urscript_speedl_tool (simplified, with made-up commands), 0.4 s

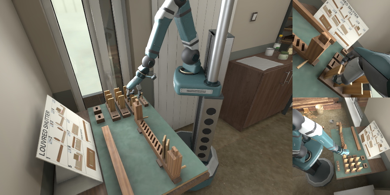R -101 511 818, -1 100 3, -91 0 -42, 28, tips 15 17 124, 15 77 125, 7 44 74. Base. Camera 649, -3 53 85, 100 5 0

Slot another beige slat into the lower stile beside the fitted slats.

speedl(in_tool([0.000, 0.001, 0.005, 0.01, 0.00, 0.00]), a=5)
rq_move(198)
set_thumb([0.000, 0.017, 0.000])
set_index([0.000, -0.016, 0.000])
set_middle([0.000, 0.000, 0.000])
set_base([0.000, 0.000, 0.000])
